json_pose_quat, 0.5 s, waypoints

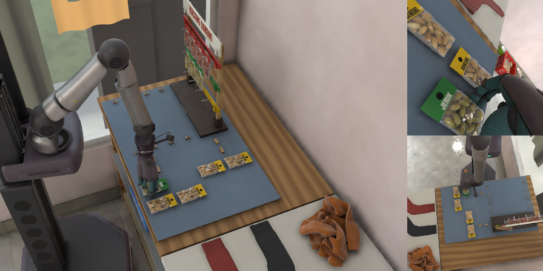R 380 -99 33, -20 -3 -98, 16 -99 0, 51, tips 15 12 124, 24 79 125, 6 77 126, -10 40 66, -22 39 59. Base. Camera 360 -1272 1501, 14 69 -72, 98 -18 1
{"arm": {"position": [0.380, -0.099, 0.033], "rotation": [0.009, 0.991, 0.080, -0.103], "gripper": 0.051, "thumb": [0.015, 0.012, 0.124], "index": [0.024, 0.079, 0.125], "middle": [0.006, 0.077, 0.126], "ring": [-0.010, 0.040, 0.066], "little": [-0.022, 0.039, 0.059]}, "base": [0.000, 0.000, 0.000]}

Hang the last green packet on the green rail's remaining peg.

{"arm": {"position": [0.380, -0.099, 0.032], "rotation": [0.006, 0.992, 0.077, -0.097], "gripper": 0.034, "thumb": [0.016, 0.020, 0.124], "index": [0.023, 0.075, 0.124], "middle": [0.006, 0.074, 0.124], "ring": [-0.010, 0.040, 0.061], "little": [-0.020, 0.039, 0.056]}}
